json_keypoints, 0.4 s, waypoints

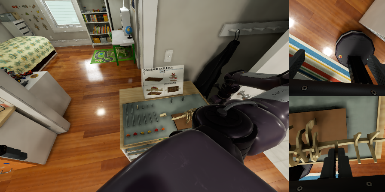R 108 -723 986, 0 0 -100, -50 -87 0, 4. L 421 275 1220, 0 0 -100, 0 -100 0, 110. Base. Head -40 48. Camera 114 -54 1589, 51 -43 -75, -64 -77 0
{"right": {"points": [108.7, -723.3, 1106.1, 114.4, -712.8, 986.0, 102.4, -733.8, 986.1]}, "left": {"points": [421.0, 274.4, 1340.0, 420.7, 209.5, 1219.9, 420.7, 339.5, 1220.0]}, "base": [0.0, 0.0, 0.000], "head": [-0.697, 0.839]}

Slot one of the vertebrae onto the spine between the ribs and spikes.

{"right": {"points": [108.8, -721.9, 1102.9, 113.7, -713.6, 982.9, 103.7, -731.0, 983.0]}, "left": {"points": [420.0, 275.4, 1340.1, 420.0, 210.5, 1220.0, 419.9, 340.5, 1220.1]}, "base": [0.0, -0.1, 0.000], "head": [-0.696, 0.839]}
